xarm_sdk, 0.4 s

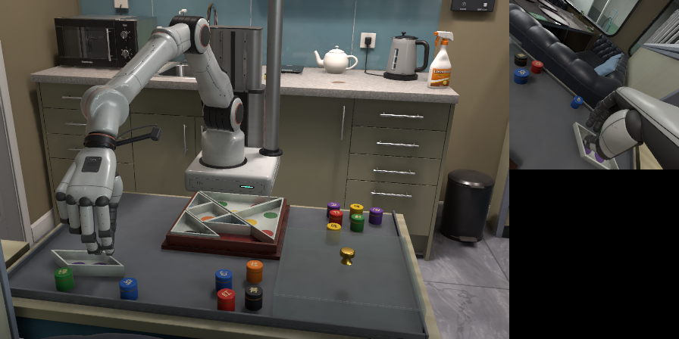R 809 -90 859, 3 1 -100, 99 13 4, 15, tips 21 48 177, 34 85 178, 9 85 178, -14 57 94, -30 55 84. Base. Camera 1637 336 1363, -93 -13 -36, -15 99 2
arm.set_servo_cartesian([808.9, -90.5, 859.0, 177.9, -0.5, 97.2])
arm.set_gripper_position(97)
arm.move_thumb(21.2, 48.0, 176.7)
arm.move_index(33.6, 84.8, 177.8)
arm.move_middle(9.3, 84.7, 177.6)
arm.move_ring(-14.3, 57.1, 94.0)
arm.move_little(-30.3, 55.3, 84.5)
base.move(0.0, 0.0, 0.0)

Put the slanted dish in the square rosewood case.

arm.set_servo_cartesian([832.8, -117.7, 855.3, 177.3, 0.2, 97.6])
arm.set_gripper_position(99)
arm.move_thumb(21.3, 47.5, 176.7)
arm.move_index(33.6, 84.9, 177.8)
arm.move_ring(-14.4, 57.2, 93.9)
arm.move_little(-29.9, 55.2, 84.5)
